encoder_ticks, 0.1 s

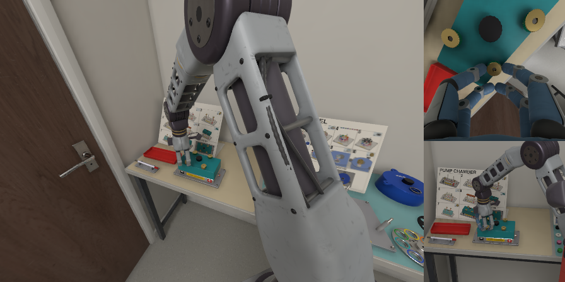R joints -13 30 102 0 47 -165, 821 128 99, 1 0 -100, -100 2 -1, 24, tips 18 -20 146, 18 20 147, -18 8 143, -18 -8 143. Torso joints 410. Base. Head -18 33. Camera 297 162 541, 80 -26 -54, -31 -95 0
1896,2392,3212,2048,2582,166,24,18,-20,146,18,20,147,-18,8,143,-18,-8,143,410,0,0,2048,1840,2422

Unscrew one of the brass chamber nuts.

1896,2392,3212,2048,2583,172,33,18,-25,146,18,25,147,-18,16,144,-18,-15,145,410,0,0,2048,1842,2422
